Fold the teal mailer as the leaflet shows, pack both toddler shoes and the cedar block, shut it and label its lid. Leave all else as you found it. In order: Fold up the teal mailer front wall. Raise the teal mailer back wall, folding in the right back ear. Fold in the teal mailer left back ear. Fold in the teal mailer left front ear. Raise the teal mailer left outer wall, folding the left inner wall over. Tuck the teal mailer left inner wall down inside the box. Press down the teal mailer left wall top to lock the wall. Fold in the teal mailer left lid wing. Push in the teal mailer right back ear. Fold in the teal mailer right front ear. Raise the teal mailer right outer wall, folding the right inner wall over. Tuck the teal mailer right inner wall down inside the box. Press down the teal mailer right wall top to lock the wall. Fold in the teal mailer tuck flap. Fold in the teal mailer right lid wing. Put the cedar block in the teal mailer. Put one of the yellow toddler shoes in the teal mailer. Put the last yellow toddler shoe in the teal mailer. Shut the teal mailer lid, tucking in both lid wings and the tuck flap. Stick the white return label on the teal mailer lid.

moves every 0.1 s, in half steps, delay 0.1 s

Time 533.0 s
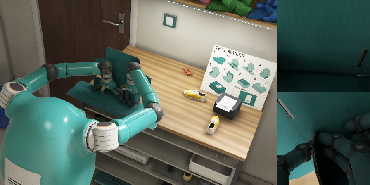C539 R509831639499600500447500585000t500485644i512500645m488502646e534783569 L480838658510598515411502546126t500603625i512397628m488397628e400785641

R508526502488500516500t500504499i500499499m500491497
R507520501492500511500
hold
Lt500495504
Li500511508
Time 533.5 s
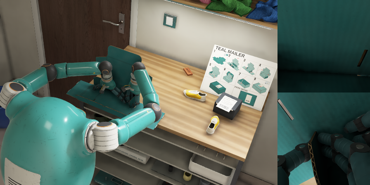C539 R509833639490599495447499585000t500484644i512499644m488502646e533784570 L480838658510598515411502546126t500603625i512397628m488397628e400785641

R504518500
R504522500
R504526500 Lt500495504
R506530499
R506532499
R506532499496502500500m500495499 Lt500495504
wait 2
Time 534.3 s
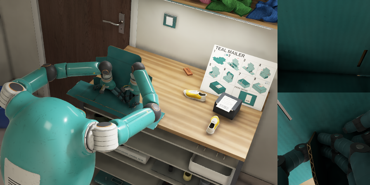C539 R509833640490599495447499585000t500483644i512499644m488501645e532784570 L480838658510598515411502546126t500602625i512397628m488397628e400785641

L483502493504510500500t500492506i500512507m500506504
L467472486505520488500t500487511i500515510m500514509
L458452486503524480500i500514508
L460444492502524474500t500490509i500511508m500512508
L460454501502526474500t500489508i500512508m500510506
